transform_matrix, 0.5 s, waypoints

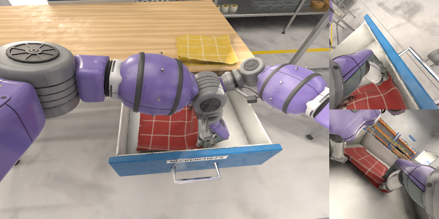R 564 -145 694, 7 35 -93, 3 94 35, 0, tips 15 39 126, 22 53 126, 3 52 126, -13 47 122. L 405 -143 694, 0 35 -94, 2 94 35, 0, tips 15 -38 123, 21 -50 126, 4 -48 125, -12 -47 122. Base. Head -5 52. Camera 200 -6 1150, 61 -5 -79, -9 -100 0
right matrix: -0.997 0.027 0.067 0.564 0.049 0.935 0.351 -0.145 -0.053 0.353 -0.934 0.694; gripper: 0.000; thumb: 0.015 0.039 0.126; index: 0.022 0.053 0.126; middle: 0.003 0.052 0.126; ring: -0.013 0.047 0.122
left matrix: -1.000 0.016 0.002 0.405 0.016 0.935 0.353 -0.143 0.004 0.353 -0.936 0.694; gripper: 0.000; thumb: 0.015 -0.038 0.123; index: 0.021 -0.050 0.126; middle: 0.004 -0.048 0.125; ring: -0.012 -0.047 0.122
base: 0.000 0.000 0.000
head: -0.086 0.908

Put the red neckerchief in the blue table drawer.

right matrix: -0.997 0.027 0.067 0.564 0.049 0.932 0.359 -0.146 -0.053 0.362 -0.931 0.694; gripper: 0.026; thumb: 0.015 0.025 0.124; index: 0.021 0.068 0.125; middle: 0.004 0.068 0.126; ring: -0.012 0.063 0.121
left matrix: -1.000 0.016 0.003 0.405 0.016 0.932 0.362 -0.143 0.003 0.362 -0.932 0.694; gripper: 0.027; thumb: 0.015 -0.025 0.125; index: 0.021 -0.071 0.126; middle: 0.004 -0.069 0.125; ring: -0.013 -0.066 0.121
head: -0.089 0.906
